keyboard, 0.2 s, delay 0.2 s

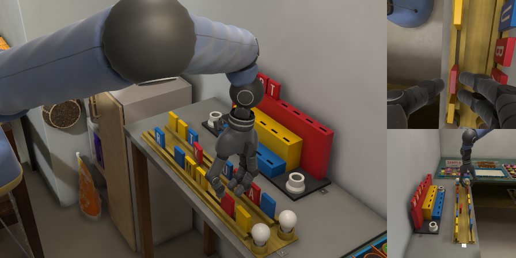R 85 750 886, -12 99 -8, 84 14 53, 21, tips 0 -23 177, 15 21 178, -15 21 178. Camera 841, 0 54 84, 100 0 0

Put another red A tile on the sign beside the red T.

> d1 f15 x8 thumb 0 6 -1 index 0 -3 0 middle 0 -4 0
